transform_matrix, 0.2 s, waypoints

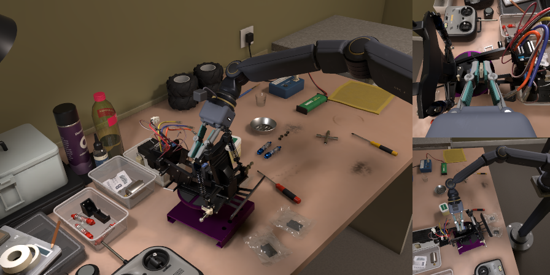R 670 189 174, -10 75 -65, 99 12 0, 9. Camera 53 673 738, 64 -54 -55, -67 -74 -7
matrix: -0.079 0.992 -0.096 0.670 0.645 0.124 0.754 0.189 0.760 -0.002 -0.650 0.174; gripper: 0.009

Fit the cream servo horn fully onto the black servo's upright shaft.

matrix: -0.078 0.993 -0.092 0.670 0.650 0.121 0.750 0.189 0.756 -0.002 -0.655 0.175; gripper: 0.018
